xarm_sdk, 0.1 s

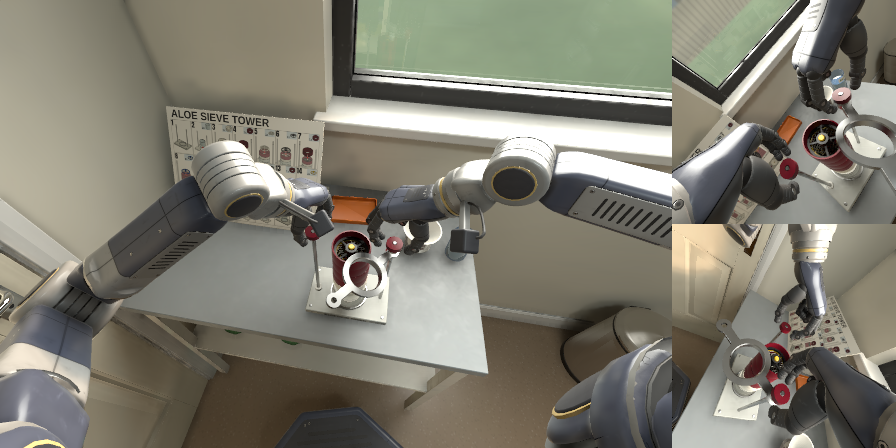R 400 -137 246, 0 0 -100, 53 85 0, 39, tips 15 20 124, 24 74 125, 6 74 125, -10 41 66, -21 40 59. L 442 7 246, 0 0 -100, -80 60 0, 38, tips 15 -20 125, 24 -73 125, 6 -74 125, -10 -40 66, -22 -39 59. Base. Head -5 52. Camera 109 -7 684, 62 -5 -79, -9 -100 0
right.set_servo_cartesian([400.5, -137.5, 245.5, 180.0, -0.2, 147.8])
right.set_gripper_position(343)
right.move_thumb(15.2, 20.1, 124.2)
right.move_index(23.8, 73.8, 124.9)
right.move_middle(6.3, 73.9, 125.5)
right.move_ring(-10.0, 40.6, 65.9)
right.move_little(-21.2, 39.9, 59.1)
left.set_servo_cartesian([442.4, 6.8, 246.0, -179.9, 0.1, -127.0])
left.set_gripper_position(339)
left.move_thumb(14.8, -20.2, 124.6)
left.move_index(23.9, -73.1, 125.4)
left.move_middle(6.3, -73.9, 125.0)
left.move_ring(-9.9, -40.1, 65.8)
left.move_little(-21.7, -39.3, 58.8)
base.move(0.0, 0.0, 0.0)
head.move(-5.1, 51.6)

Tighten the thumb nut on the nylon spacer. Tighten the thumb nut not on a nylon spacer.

right.set_servo_cartesian([400.5, -137.8, 245.2, 180.0, -0.2, 147.8])
right.set_gripper_position(342)
right.move_thumb(15.2, 20.6, 124.2)
right.move_index(23.5, 74.0, 125.0)
right.move_middle(6.2, 73.7, 125.4)
right.move_ring(-10.0, 40.6, 66.1)
right.move_little(-21.4, 38.9, 59.7)
left.set_servo_cartesian([442.4, 6.4, 244.5, -180.0, 0.1, -127.1])
left.set_gripper_position(337)
left.move_thumb(15.0, -20.3, 124.6)
left.move_index(23.8, -73.7, 125.4)
left.move_middle(6.3, -74.0, 125.0)
left.move_little(-21.5, -39.3, 58.9)
